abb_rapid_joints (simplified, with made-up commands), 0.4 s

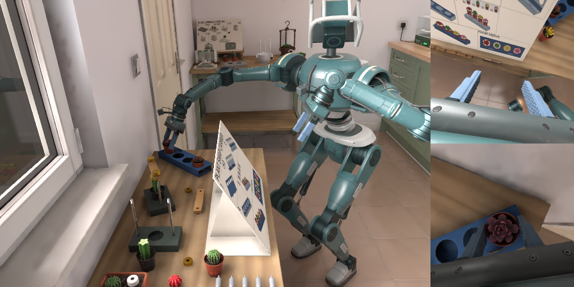R joints 86 47 -97 66 79 -54 -155, 661 -364 829, 47 -1 -88, -1 -100 1, 54. L joints 77 66 -51 127 -91 87 25, 421 215 1005, 41 -29 -87, -57 -82 0, 75. Torso joints 304. Base. Camera 1224 983 1475, -47 -78 -41, -84 54 -6
T_ROB_R: MoveAbsJ [86.3,46.7,-96.8,66.2,79.3,-54.2,-155.5], v10, fine, tool0;
T_ROB_R: g_MoveTo 53.9;
T_ROB_L: MoveAbsJ [76.7,65.9,-51.5,127.2,-91.2,86.9,24.7], v10, fine, tool0;
T_ROB_L: g_MoveTo 75.1;
Set_torso [304.3];
Set_base [0.0,0.0,0.0];

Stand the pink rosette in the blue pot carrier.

T_ROB_R: MoveAbsJ [84.2,46.1,-96.8,65.3,78.5,-52.2,-155.2], v50, fine, tool0;
T_ROB_R: g_MoveTo 68.9;
